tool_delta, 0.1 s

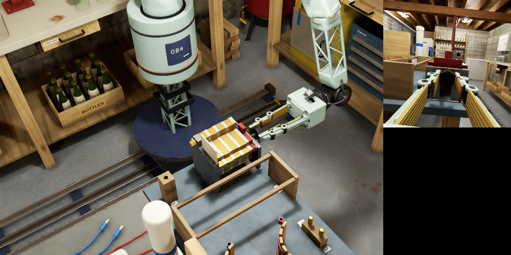R 141 1132 1048, -86 0 -52, -52 4 86, 40. Base. Camera 1227, -6 72 69, 100 8 0

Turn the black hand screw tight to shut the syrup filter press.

R500500500500499501490 B500500500
